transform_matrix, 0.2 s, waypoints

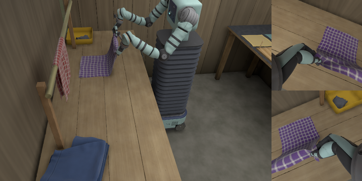R 507 -145 1024, 2 77 -63, 54 -54 -65, 0, tips 14 31 105, 18 42 105, 4 36 104. L 507 134 1022, 0 -77 -64, -55 -53 64, 0, tips 14 -40 105, 20 -45 106, 4 -36 104. Base. Camera 624 1588 1893, -14 -74 -66, -99 15 4
right matrix: 0.841 0.540 0.020 0.507 0.328 -0.540 0.775 -0.145 0.429 -0.645 -0.632 1.024; gripper: 0.000; thumb: 0.014 0.031 0.105; index: 0.018 0.042 0.105; middle: 0.004 0.036 0.104
left matrix: 0.836 -0.548 0.002 0.507 -0.348 -0.534 -0.771 0.134 0.424 0.644 -0.637 1.022; gripper: 0.000; thumb: 0.014 -0.040 0.105; index: 0.020 -0.045 0.106; middle: 0.004 -0.036 0.104
base: 0.000 0.000 0.000

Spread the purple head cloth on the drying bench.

right matrix: 0.849 0.529 0.009 0.503 0.331 -0.544 0.771 -0.146 0.413 -0.651 -0.637 1.019; thumb: 0.018 0.070 0.082; index: 0.014 0.017 0.091; middle: 0.005 0.027 0.097
left matrix: 0.844 -0.537 -0.005 0.502 -0.344 -0.533 -0.773 0.134 0.412 0.654 -0.635 1.018; thumb: 0.019 -0.077 0.080; index: 0.014 -0.014 0.089; middle: 0.005 -0.024 0.096
